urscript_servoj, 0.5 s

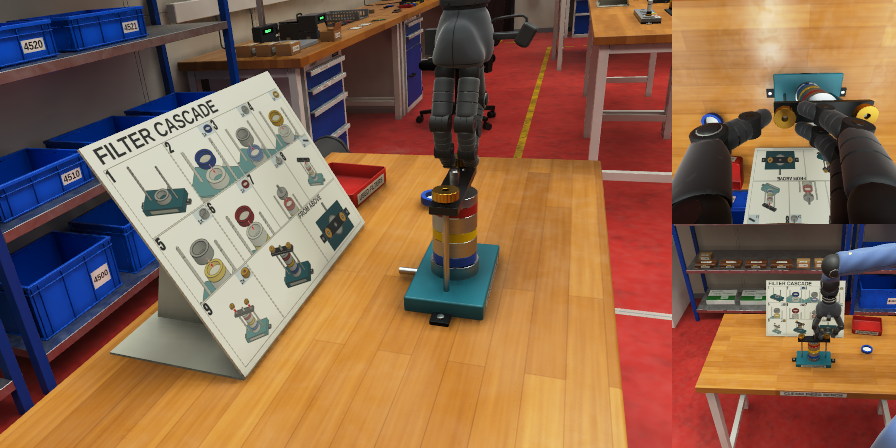R joints 114 31 -111 102 -78 18 105, 769 -135 1017, -1 0 -100, 57 82 0, 32, tips 0 -28 176, 15 27 178, -15 26 178. Torso joints 656. Base. Camera 1040 574 1254, -11 -90 -41, -98 16 -9
servoj([1.9846, 0.5328, -1.9343, 1.7861, -1.3559, 0.3140, 1.8303])
rq_move(201)
set_thumb([0.000, -0.028, 0.176])
set_index([0.015, 0.027, 0.178])
set_middle([-0.015, 0.026, 0.178])
set_torso([0.656])
set_base([0.000, 0.000, 0.0000])

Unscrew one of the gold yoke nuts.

servoj([1.9622, 0.5383, -1.9034, 1.7827, -1.3811, 0.3011, 2.2819])
set_thumb([0.000, -0.028, 0.177])
set_middle([-0.015, 0.027, 0.178])
